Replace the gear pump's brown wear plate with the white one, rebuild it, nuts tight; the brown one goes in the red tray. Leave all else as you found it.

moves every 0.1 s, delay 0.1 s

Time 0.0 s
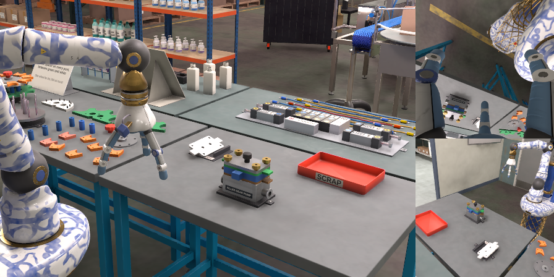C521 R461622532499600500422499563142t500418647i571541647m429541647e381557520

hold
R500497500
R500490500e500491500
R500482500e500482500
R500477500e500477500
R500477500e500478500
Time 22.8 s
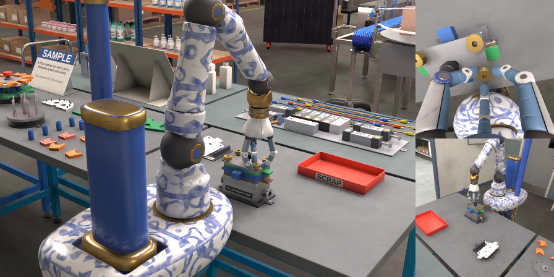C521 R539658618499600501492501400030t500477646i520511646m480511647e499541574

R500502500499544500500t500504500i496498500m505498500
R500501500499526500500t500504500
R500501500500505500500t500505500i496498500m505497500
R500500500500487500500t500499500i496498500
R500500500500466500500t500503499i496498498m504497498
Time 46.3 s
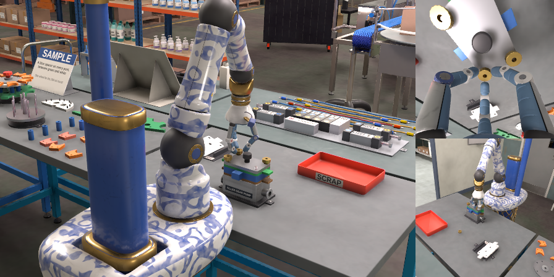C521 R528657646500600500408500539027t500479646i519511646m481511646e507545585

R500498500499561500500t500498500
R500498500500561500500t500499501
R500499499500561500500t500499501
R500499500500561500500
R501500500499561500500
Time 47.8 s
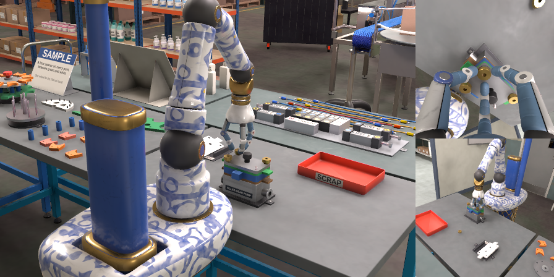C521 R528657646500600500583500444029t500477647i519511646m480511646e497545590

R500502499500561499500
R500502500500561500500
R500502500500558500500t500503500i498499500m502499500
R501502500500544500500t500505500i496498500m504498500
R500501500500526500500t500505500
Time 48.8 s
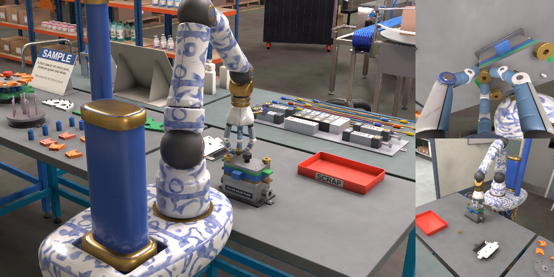C521 R528658646500600500511500401021t500481647i515509646m483509646e495545592

R500500499500439500500t500512494i489494494m514493493
R500499499500439500500t500513494i487493493m515492492
R500499499500438500500t500514494m515491492
R500499499500438500500
R500499499500439500500i486494493
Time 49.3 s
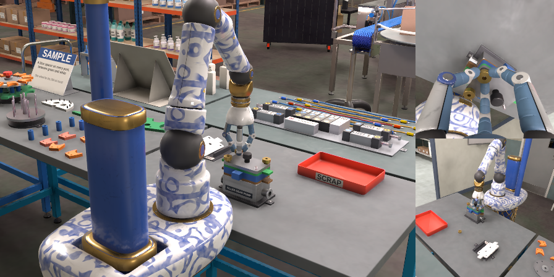C521 R528659646500600500594500465019t500482646i515508645m484509646e499545590

R501499499500439500500
R501500499500439500500
R501500499500439500500
R501499499500439500500
R501499499500438500500
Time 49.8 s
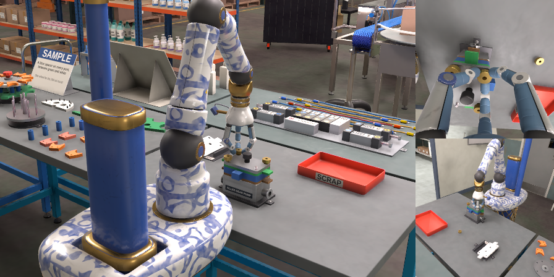C521 R527659646500600500573500568019t500482646i515508646m485510646e502545589

R501499499500438500500
R502499499500439500500
R501499500500439500500t500512494i485493492m514489492
R501499500500439500500
R501499500500439500500
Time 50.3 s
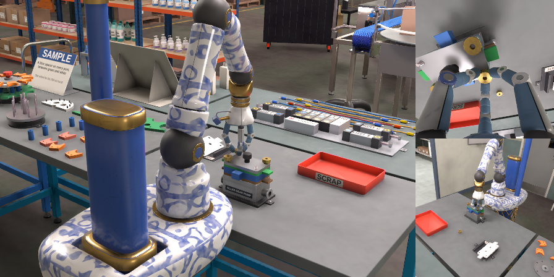C521 R527658646500600500471500596019t500483646i515508646m484510646e505545587

R501499500500439500500
R501499501501439500500
R501499501501439500500
R500499501501439500500
R500499501500439500500
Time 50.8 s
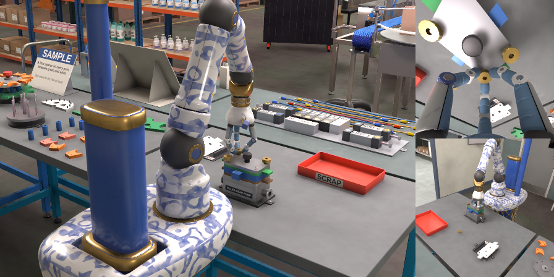C521 R528658646500600500401500517019t500483646i515508645m484510646e510546585

R500499500500439500500
R500498500501439500500
R499497500501443500500
R499498500500464500500
R500499500500486500500
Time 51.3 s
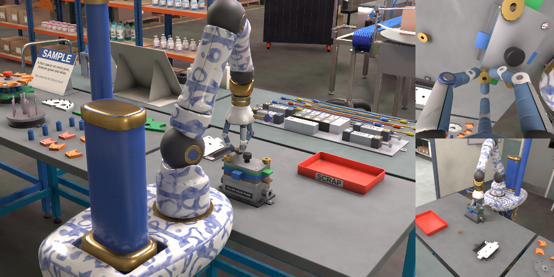C521 R528658646500600500436500423019t500483646i515508645m484510646e514546583

Rt500510495i488495494m512490492
Rt500508496i491497496m510491494
R500499500
R500494500m510492494
R500488501500501500500t500509496
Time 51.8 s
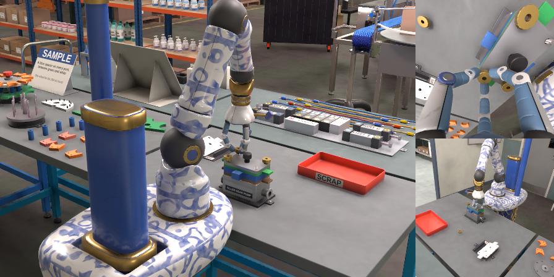C521 R528657646500600500441500420020t500482646i514509645m483509646e513546582

R501486502500504500500
R503489504500509500500
R509495512500518500500i491495496m512492494
R514502521500528500500t500511495i489494494m514491492
R520510530500538500500t500512494i488493493m515490491
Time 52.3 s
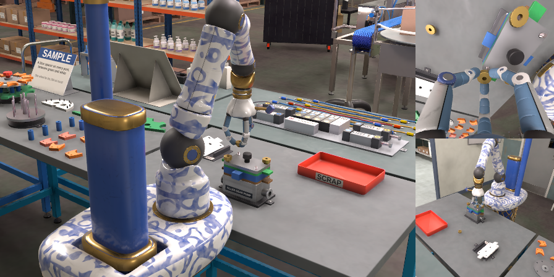C521 R530652649500600500426500433020t500482646i514509645m483509646e514547585

R523517535499546500500t500513494i487493493m516490491
R523523534499551500500
R521528531500553500500
R517530525501553499500
R513531519500552499500
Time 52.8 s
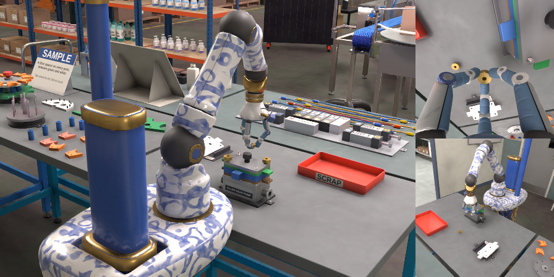C521 R542663666499600499401499513019t500483646i514508645m484510646e522559602

R510530514500552499500
R507529510500553499500
R504527506501553499500
R503525503500552499500
R502522502500549499500
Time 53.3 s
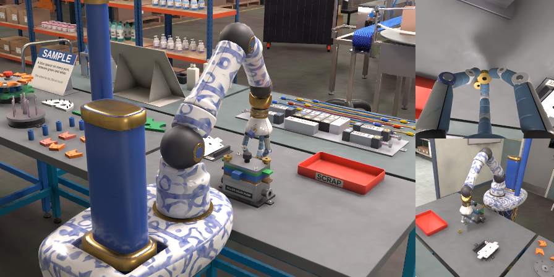C521 R546679672500600499453500588019t500483646i514508645m484510646e520567614

R501518501500544499500
R500512500501533500500
R500508500501521500500
R501504500500510500500
Rt500510496i489496495m513490493
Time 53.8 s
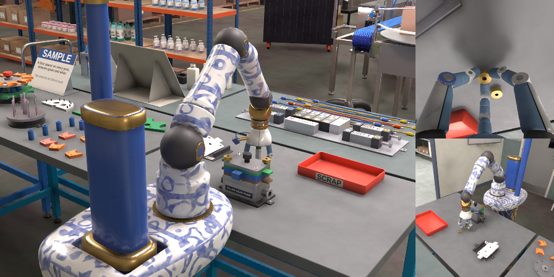C521 R546686672500600500512500599019t500483646i514508645m484510646e518571619

Rt500508496i491497496m511491494
hold
Rt500509496m511492494
R500501500i492497497
R500502499
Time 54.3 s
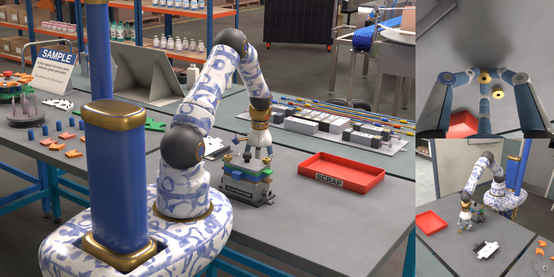C521 R546686672500600500513500599020t500482646i514509645m483509646e518571619

R500503499
R499504500
R499504500
R500500500
Rt500510496i490495495m513492493
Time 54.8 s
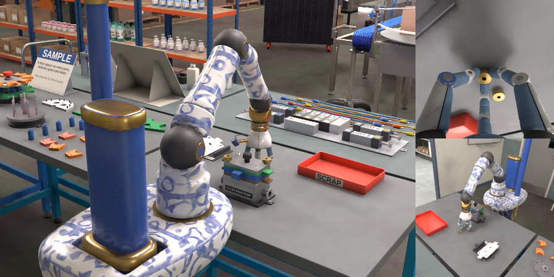C521 R546688672500600500513500599020t500482646i514509646m483509646e518571619

R500500500
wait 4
Rt500504498i495498498m506496497
Rt500499500i500500501m500500501
Ri501501500m499500500
Rt500499500i502501500m499501500
Rt500498499i502501499m498501499
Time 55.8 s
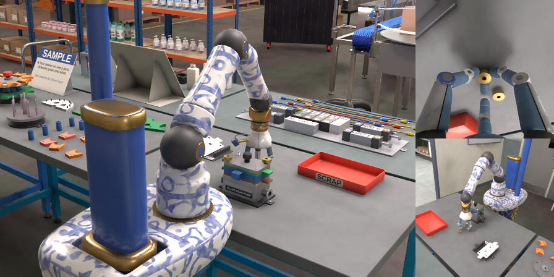C521 R546688672500600500513500599023t500480647i516509646m482510647e518571619

Rt500497500i503502500m497502500
Rt500495500i504503500m496502500
Ri504502501m497501501
Rm499501500
hold
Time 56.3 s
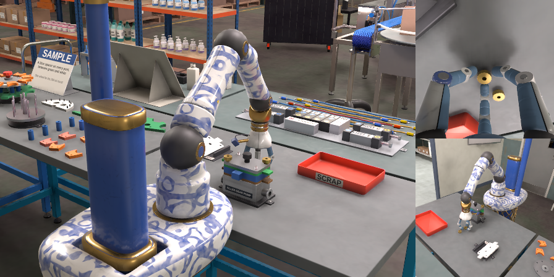C521 R546688672500600500513500599033t500475646i520512646m478512647e518571619

R500495500i501501500
R500488500500501500500i501501500
R500480500500507499500
R500474499500517499500
R500467496500530500500
R501460493500542500500
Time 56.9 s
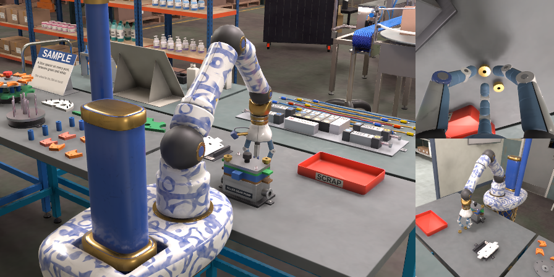C521 R546679672501600500530500595034t500475646i521513647m479513646e514565616

R501463491500542500500
R500472490500534500500
R501481491500526500500
R501485491500521500500
R501483486500526500500
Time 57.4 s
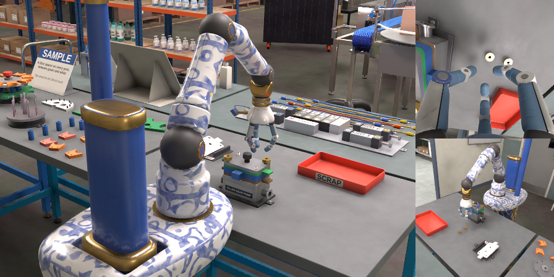C521 R546663667501600500580499560034t500475646i521513647m479513646e507558610

R501479478500537500500
R502478470500548500500
R502481466500554500500
R502486465500556501500
R502489465500557501500
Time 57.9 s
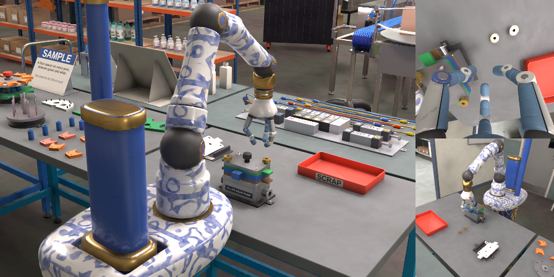C521 R547654654501600501599499486034t500475646i521513647m479513646e500549600

R502492468499557500500
R502495470499557500500
R501497473499557500500
R502498474500557500500
R502501477500554500500
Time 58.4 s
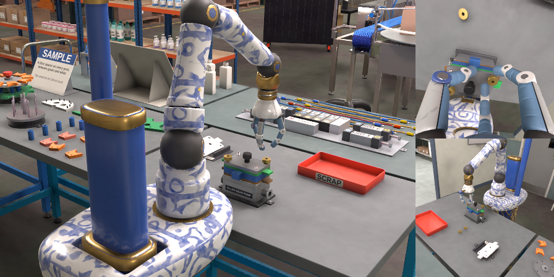C521 R547651637500600500538500407034t500475646i521513647m479513646e495545592

R501504481500550500500
R501505487499539500500
R500504493499527500500
R500504496500519500500
R500505498500516499500
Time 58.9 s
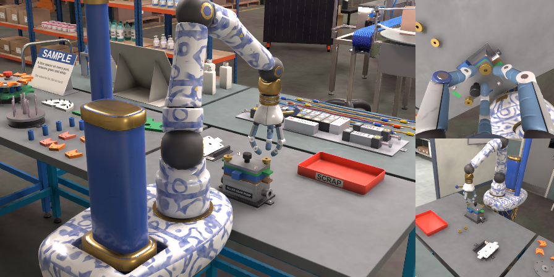C521 R548653630500600500468500405034t500475646i521513647m479513646e493545591

R501504499500512499500
hold
hold
R500501500500500500500
R499504500500503501500
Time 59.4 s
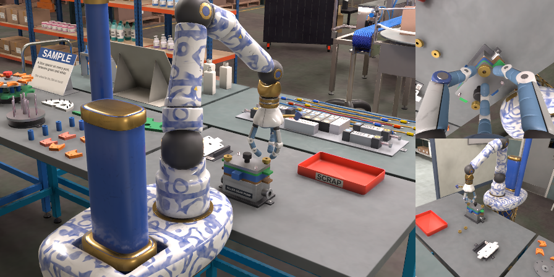C521 R548654630501600500455501411034t500475646i521513647m479513646e493545592

R499509500500506501500
R499512500
R500512500500502500500t500502500i498498500m502499500
R500508500t500508500i493496500m507496500
R500503500t500502500i497498499m501498500
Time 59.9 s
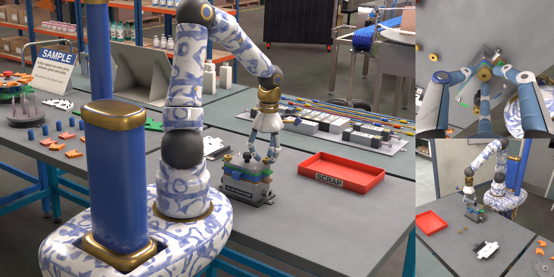C521 R548659630500600500449500414031t500476646i521512647m481512646e494547596

Rt500509497i489493495m510493496
Rt500514493i482489489m518489489
Rt500512495i486492493m514492493
R500499500500496500500t500512494i486492492m514492492
R500499500500475500500t500513494i484491491m515492491
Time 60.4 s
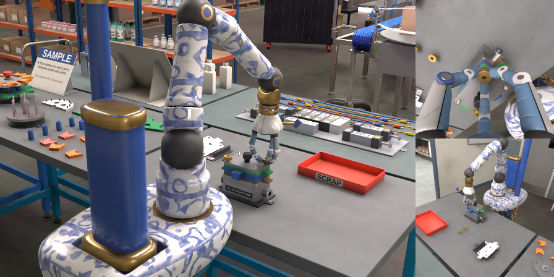C521 R548659630500600500451500413020t500481646i515509645m485508645e494547596

R500499500500453500500m516492491
R500499500500442500500t500514493i483489490m518491490
R500499500500440500500t500516492i481488488m520490488
R500499500499439501500t500518491i478486486m522488486
R500499500499438501500i478486485
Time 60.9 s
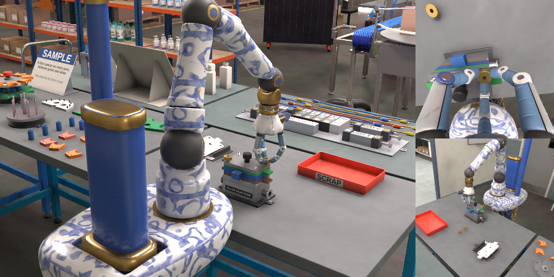C521 R548659630500600500546500411019t500482645i515509645m485508645e498546592

R499499500500439501500m522489486
R499499500501439500500
R499500500500439500500
R499499500500439501500
R499499500500439501500
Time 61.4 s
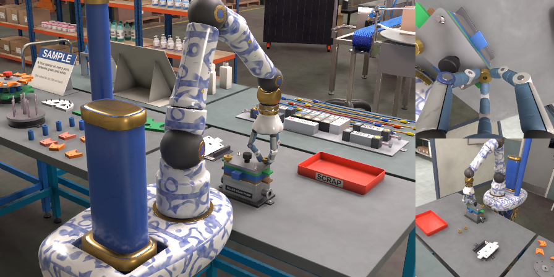C521 R548659630500600500600500501019t500483645i515510645m485508645e502545588

R499499500500439501500t500516491i478485485m523489485
R499499500500439500500
R499500500500439500500
R498499500500439500500
R498499500500439501500
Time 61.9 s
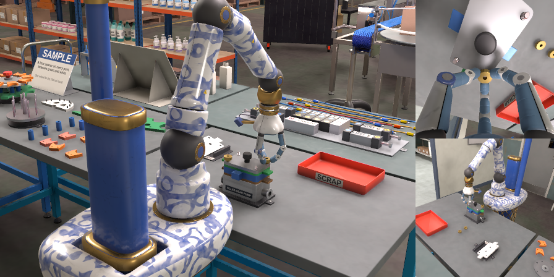C521 R548659630500600500544500590019t500483645i514510645m485509645e504545586

R498500500500439501500e503500498
R498500500500439500500
R498499500500439500500i479485485m524490485
R498499500500439500500
R498500500500438500500
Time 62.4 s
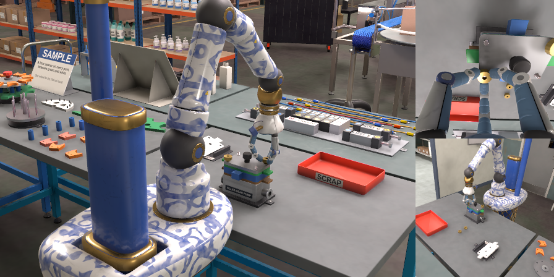C521 R548659630500600500439500579019t500482645i514509645m485508645e507544584

R498500499500438500500
R499499499500439500500
R499499499500439500500i479486486m524492486
R499499500500439500500
R499499500500442500500t500514493i484489490m518493490
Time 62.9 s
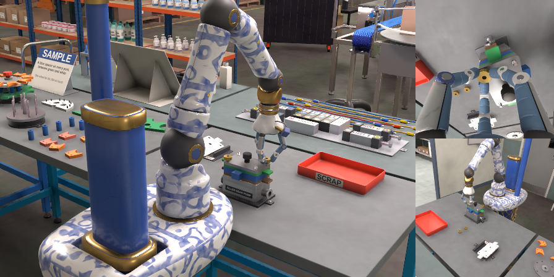C521 R548659630500600500402500480019t500482645i515508645m486508645e509545581

R499500500500456500500t500505498i494496497m506497497
R499500500500473500500t500499500i499501500m499499500
R499500500500488501500t500499500i500501500m498500500
Rt500499500
R500500500
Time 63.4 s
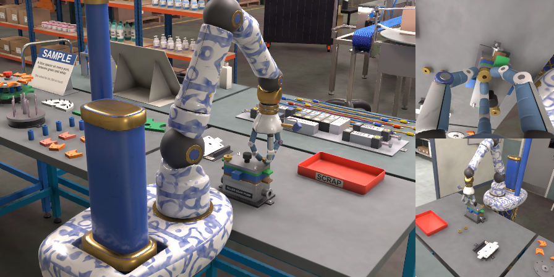C521 R548659630499600500421499439023t500479646i517510646m484508645e511545580

R500500500500500500500
R500500500500504500500
R500499500500525500500t500501499i498499499
R501498499500547500500
R500497499500558500500
R500497500499561500500i498500498
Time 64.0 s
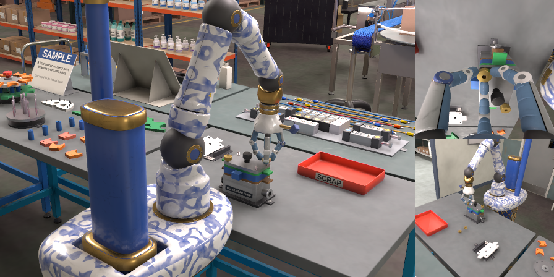C521 R548659630499600500402499479024t500479645i517509645m484509645e509544581

R500498500499561500500
R500498500499561500500i499500500
R500498500500561500500i500500501
R500497500500561500500
R500498499499561500500
